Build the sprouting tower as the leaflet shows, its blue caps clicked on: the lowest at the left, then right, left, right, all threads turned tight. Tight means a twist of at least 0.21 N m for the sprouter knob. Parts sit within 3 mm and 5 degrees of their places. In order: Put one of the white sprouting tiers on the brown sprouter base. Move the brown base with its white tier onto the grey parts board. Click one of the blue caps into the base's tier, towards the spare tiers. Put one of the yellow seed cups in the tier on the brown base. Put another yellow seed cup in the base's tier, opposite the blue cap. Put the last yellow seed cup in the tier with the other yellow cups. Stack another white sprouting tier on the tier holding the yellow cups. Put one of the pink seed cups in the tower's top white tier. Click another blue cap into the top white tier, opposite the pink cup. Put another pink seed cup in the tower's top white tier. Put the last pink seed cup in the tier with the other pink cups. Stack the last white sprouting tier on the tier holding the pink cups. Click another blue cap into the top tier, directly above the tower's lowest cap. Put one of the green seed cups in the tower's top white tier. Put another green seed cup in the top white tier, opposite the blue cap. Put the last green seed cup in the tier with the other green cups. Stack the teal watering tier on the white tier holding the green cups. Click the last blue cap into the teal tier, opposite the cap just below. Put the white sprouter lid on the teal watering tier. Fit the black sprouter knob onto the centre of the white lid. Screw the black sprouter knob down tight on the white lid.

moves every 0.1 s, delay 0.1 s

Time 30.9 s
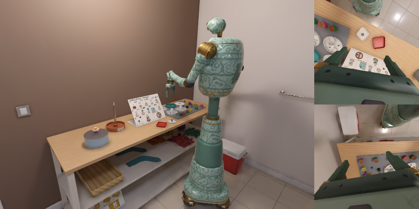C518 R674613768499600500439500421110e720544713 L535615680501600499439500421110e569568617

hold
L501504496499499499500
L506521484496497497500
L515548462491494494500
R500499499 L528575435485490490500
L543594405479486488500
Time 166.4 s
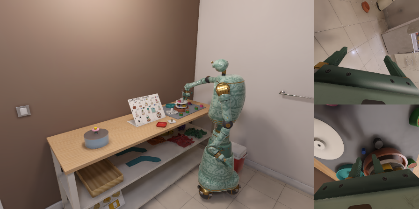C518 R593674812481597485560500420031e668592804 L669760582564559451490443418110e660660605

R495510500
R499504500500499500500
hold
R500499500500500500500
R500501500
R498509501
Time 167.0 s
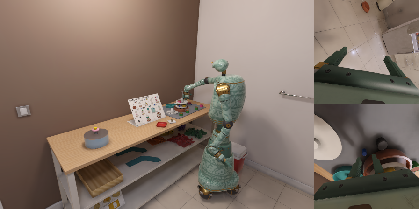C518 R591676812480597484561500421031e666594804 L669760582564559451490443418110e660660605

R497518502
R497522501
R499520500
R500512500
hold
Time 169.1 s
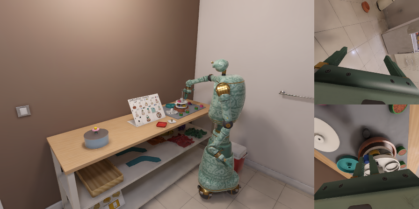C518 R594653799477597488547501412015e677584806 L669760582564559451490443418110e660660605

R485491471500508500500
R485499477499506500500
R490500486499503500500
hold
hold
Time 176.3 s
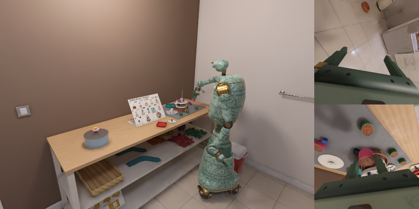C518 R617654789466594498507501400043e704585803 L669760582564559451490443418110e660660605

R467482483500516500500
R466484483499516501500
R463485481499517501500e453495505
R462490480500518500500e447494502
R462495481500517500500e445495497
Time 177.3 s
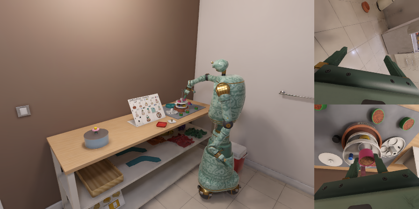C518 R586648774469594513462500407043e664583804 L669760582564559451490443418110e660660605

R501499500500500501500
hold
hold
R500509500
R500518500
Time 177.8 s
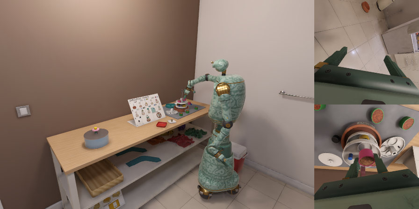C518 R586649774468594513462500407043e664584804 L669760582564559451490443418110e659660605

R501521500
R501518500
R501510500
R500503500
R500501500500500500497
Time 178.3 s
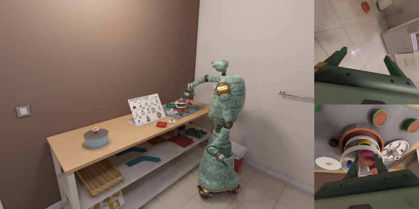C518 R586657774468594513462500407043e663587804 L669760582564559451490443418110e660660605

hold
hold
hold
hold
R500500500
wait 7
R500500500500500500510
hold
hold
hold
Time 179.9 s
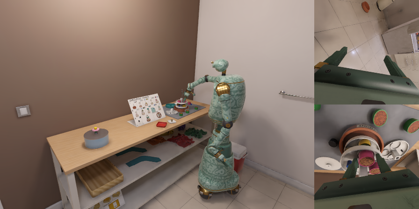C518 R586657774468594513462500407053e663587804 L669760582564559451490443418110e660660605

R500497500
R501488500
R504480503
R514477513500502499500
R524480525500503499507
R529489537500502499500
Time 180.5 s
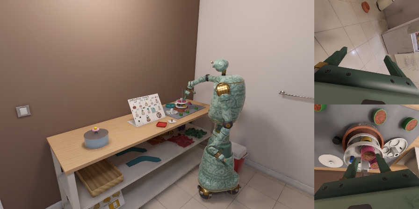C518 R589650776468594513461500408053e668585805 L669760582564559451490443418110e660660605

R528500545
R524510549499500499500
R520516550
R517520550500499499500
R516522548
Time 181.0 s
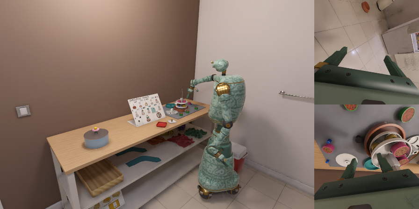C518 R603652802470594512460499408060e691586805 L669760582564559451490443418110e660660605

R515524547501498499500
R515524547
R515525547500499500500
R515525545
R514522541501500501500
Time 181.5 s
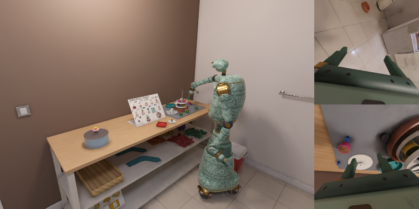C518 R611665828470595512462500407060e693588805 L669760582564559451490443418110e660660605

R513518536
R512514528501500501500
R509510520
R504504510
R501501503
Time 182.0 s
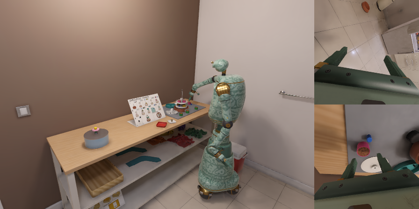C518 R617673843469594513462500407060e692589805 L669760582564559451490443418110e660660605

hold
hold
R500499499
hold
R500506500
R500517500500501501500e492502501
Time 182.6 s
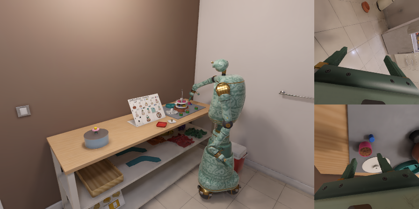C518 R617674843469594513462500407060e691590805 L669760582564559451490443418110e660660605

R500523500
R500522500
R501516499
R500506500
R500501500
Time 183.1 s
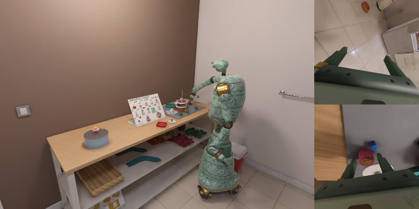C518 R617683843468594513461500408060e687592805 L669760582564559451490443418110e660660605

hold
R500499500500500500480
hold
hold
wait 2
R499493500500498500496
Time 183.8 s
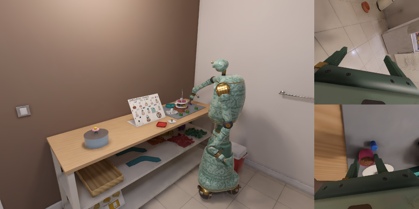C518 R617683844468594513462500408042e687592805 L669760582564559451490443418110e660660605

R497484500500496500500
R490476497500490500500
R482472493500482500500
R475470489500476499500
R471471484500473499500
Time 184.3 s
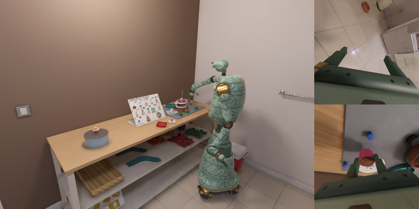C518 R612672842466594507480500402042e688590806 L669760582564559451490443418110e660660605

R468472478500471500500
R468474474499470500500
R468475470499469500500
R468478468500469500500e472495498
R470480467500470500500
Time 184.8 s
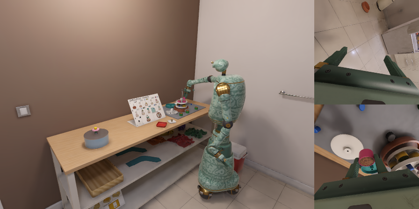C518 R595658829468594488535500406042e677589806 L669760582564559451490443418110e660660605

R471482466500470500500
R473485465499469500500
R475487466499469500500
R477489467500470500500
R480490467500470500500
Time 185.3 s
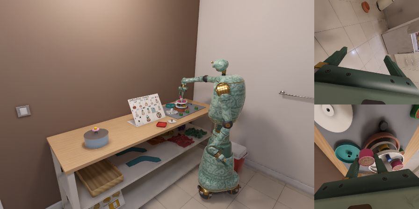C518 R580650811479594472580500440042e661588803 L669760582564559451490443418110e659660605

R483493468500470500500
R486495470500469500500e470498486
R490498474500471500500
R493499477500473500500
R497502482499478500500
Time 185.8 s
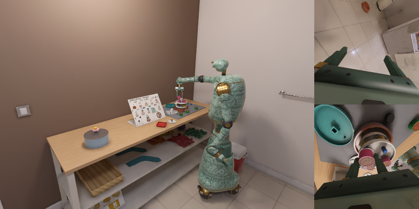C518 R572648795497594466600500491042e645588796 L669760582564559451490443418110e659659605

R499502488500483500500
R501501494500490500500
R501500497
R500500499500499500500
hold
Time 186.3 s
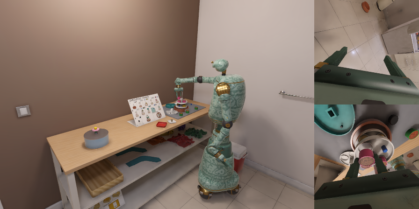C518 R572648791504594466599500513042e640589793 L669760582564559451490443418110e659659605

hold
R500505500
R500513499
R500518499
R500519500
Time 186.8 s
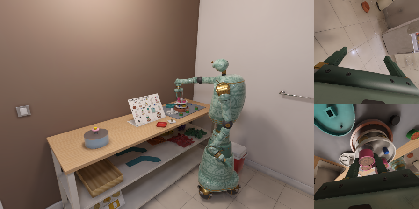C518 R572653790505594466599500513042e639591792 L669760582564559451490443418110e659659605

R500513500
hold
hold
R501501500500500500511
hold
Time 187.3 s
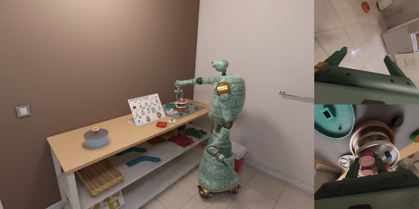C518 R572656791504594466599500513053e639593792 L669760582564559451490443418110e659659605

hold
R500500499
R500497499
R499487500
R496474500500503500500
R487464499498512499500
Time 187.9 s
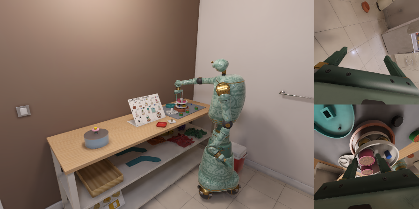C518 R571653791504594466599500513053e639591792 L669760582564559451490443418110e659659605

R478459497496520499493e490479493
R475461493496525500500
R476466488497528501500
R480474481498529501500
R483480477498529501500
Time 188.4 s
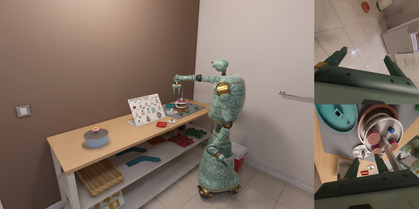C518 R561635788491592462597500477046e636583791 L669760582564559451490443418110e659659605

R487488473499529501500
R489494471500529501500e514489508
R492500470500529501500e509487505
R495505470499528501500
R496510470499526501500
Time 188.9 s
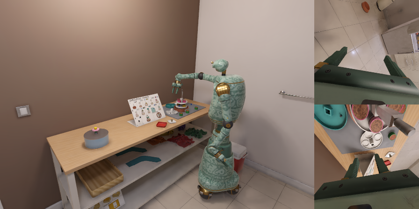C518 R554630772470591472568501427046e643576795 L669760582564559451490443418110e659659605

R497514472499525501500
R497516475499524502500
R497517478498522503500
R497518481498520503500
R497519483499520503500
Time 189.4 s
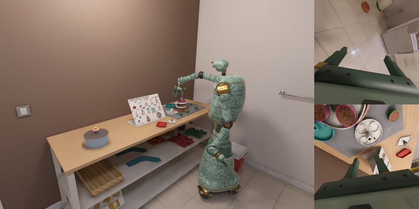C518 R552638759458590485534500406046e641574793 L669760582564559451490443418110e659659605

R497520485499519504500
R496521488499519506500
R495522491500518507500e487506491
R494523493500518507500
R494524497501518508500
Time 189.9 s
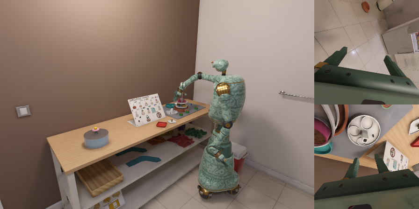C518 R550650752447585502497500400046e633578788 L669760582564559451490443418110e660660605

R493525499501519510500
R491525502502518511500
R490524505502517511500
R491520507503513510500
R494514507503510508500
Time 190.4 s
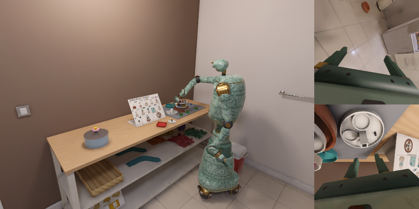C518 R545664753437575523466500406046e627591782 L669760582564559451490443418110e660660605

R497507505
hold
hold
R500501500500501500500
R500508499500502500500
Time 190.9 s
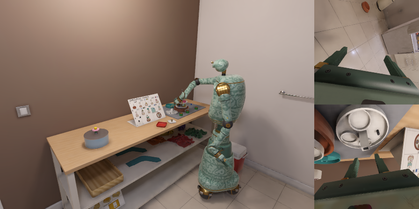C518 R544666754435571529460500409046e626594781 L669760582564559451490443418110e660660605

R500515498500503500500e494508492
R500521498500503500500
R500523499
R500521499
R500517499
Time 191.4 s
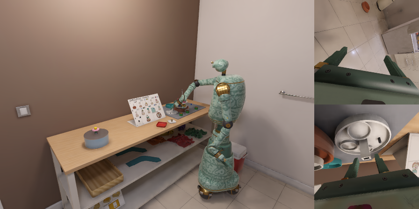C518 R543676754437571531456500410046e624600777 L669760582564559451490443418110e660660605

R500509500
hold
hold
hold
R500499499500500500460
R500500499500500500460
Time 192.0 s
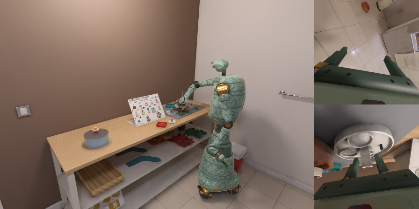C518 R543680754437571531456500410046e624602777 L669760582564559451490443418110e660660605

R500500500500500500460
R501500500
R500494500
R500484500500501500500e499489502
R497471501500504500500e497481502
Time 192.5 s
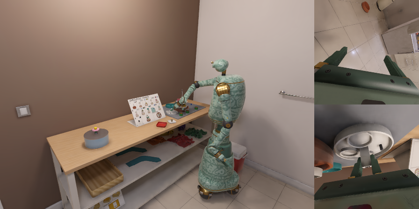C518 R543678754437571531456500410023e624600777 L669760582564559451490443418110e660660605

R495461502500508500500e495478500
R494452504500511500500e495475500
R496446508501511500500e496471501
R500444512501510500500e501469505
R504444516500509500500e507467509
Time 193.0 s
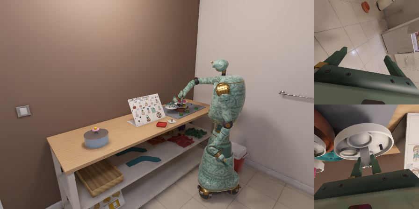C518 R541655756442571541443500418024e623586778 L669760582564559451490443418110e660660605

R508444519500508500500
R511445522500506500500
R514447523500505500500
R517448524501504500500
R518451523501504500500
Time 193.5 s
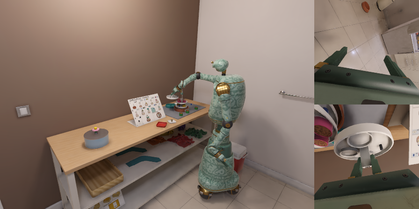C518 R547626766447571547434500425024e632571786 L669760582564559451490443418110e659660605

R518455520500506500500
R516464513500507500500
R511475504500508500500e503481496
R506485499500507500500e499485494
R502493499501504500500
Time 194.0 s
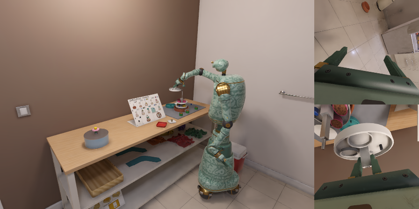C518 R555609773452571552427500432024e638563788 L669760582564559451490443418110e659660605

hold
hold
hold
R509499504
R519499509
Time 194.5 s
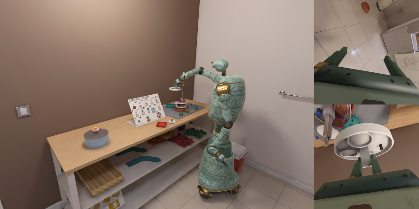C518 R555607773454570554424500434024e638561788 L669760582564559451490443418110e660660605

R526499513
R529499515
R529499515499500499500
R529499515
R529502514
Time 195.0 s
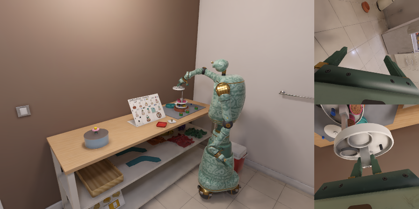C518 R568607779453571553425500434024e649562795 L669760582564559451490443418110e660660605

R526506513
R516517508
R506527503
R500530500
R499527500
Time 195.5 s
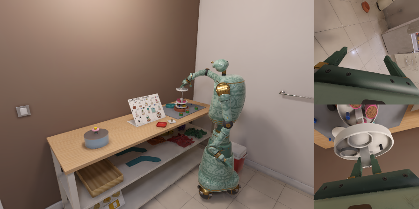C518 R578614784454571553425500434024e659567800 L669760582564559451490443418110e660660605

R501527499
R501531499
R500534499e495513500
R500534499e493512499
R501528499
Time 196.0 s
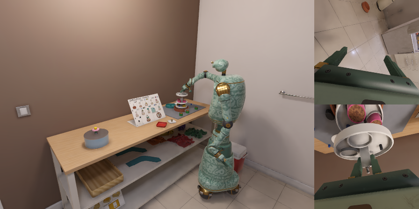C518 R578630785454571553424500434024e656574801 L669760582564559451490443418110e660660605

R501520499
R501510499
hold
hold
R500499500500500500500
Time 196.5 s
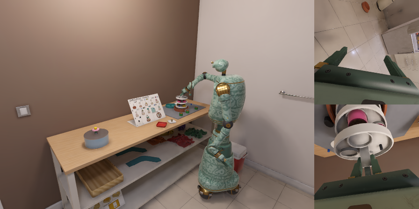C518 R578639785454571553425500434024e655578801 L669760582564559451490443418110e660660605

hold
hold
hold
R500500500500500500512
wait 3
R501499499
R506496494
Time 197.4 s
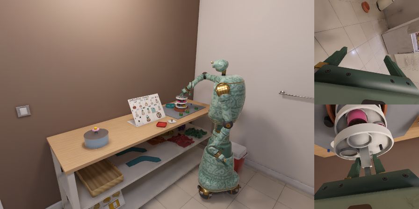C518 R578639785454571553425500434036e655578801 L669760582564559451490443418110e660660605

R512492487
R520487486497500498500
R528483489494501494500
R530486508490503491500
R527491531487505489496
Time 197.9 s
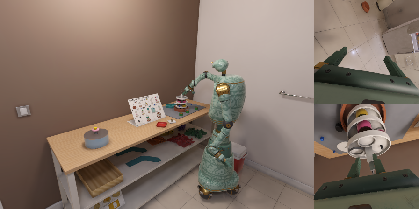C518 R588633779458576549424500435036e659575802 L669760582564559451490443418110e660660605

R520498548488507490500
R511504554491507493500
R504509555495507495500
R499511555498507497500
R497514555500507500500e504503501
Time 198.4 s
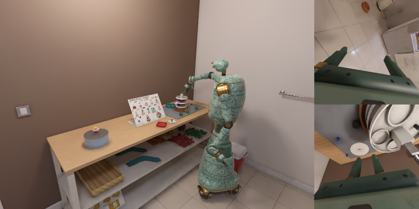C518 R595635805474588539417500444032e677577806 L669760582564559451490443418110e660660605

R496517556501506501500
R495519555503505501500
R495521553503505501500
R496523551504505502500
R499525551505505503500
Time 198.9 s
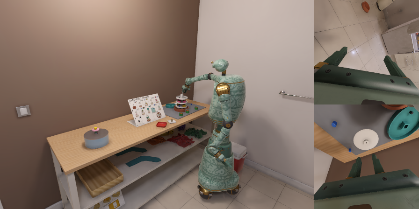C518 R592646837478587544411500454032e675581806 L669760582564559451490443418110e660660605

R502527549505504503500
R505529547504503502500
R509532545504503502500
R513534541504503502500e485514498
R518535535503502501500
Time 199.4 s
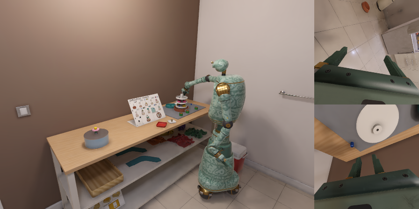C518 R596660860478583551408500460032e670587805 L669760582564559451490443418110e660660605

R521532528
R520526519
R516519513
R510511507
hold
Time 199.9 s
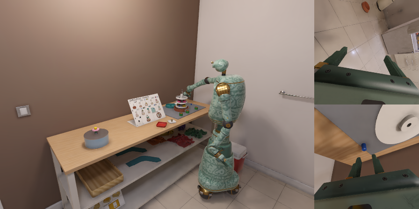C518 R605674872478582553408500461032e667594804 L669760582564559451490443418110e660660605

hold
hold
R499510501500501500500
R498521502
R498525501
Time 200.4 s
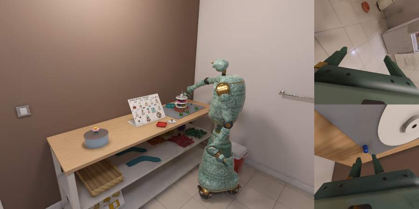C518 R605679873478582553408500462032e664598802 L669760582564559451490443418110e660660605

R499521500
R501512500
hold
hold
hold
R500499500500500500468
